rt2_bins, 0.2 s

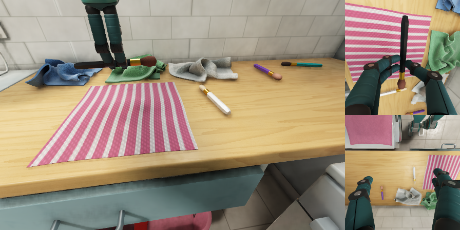R 355 -259 1167, 0 0 -100, 0 100 0, 126, tips 0 -75 146, 12 74 147, -12 74 147. L 520 32 985, 21 -1 -98, 98 -4 21, 9, tips 0 13 145, 12 -12 147, -12 -13 147. Base. Head -11 35. Camera 195 -17 1061, 80 -16 -57, -19 -98 0

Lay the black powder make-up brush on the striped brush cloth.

0 129 129 126 128 128 128 14 128 135 128 128 121 128 128 121 128 128 127 127 128 128 128 255 128 128 128 128 128 128 128 128 128 128 128 128 128 128
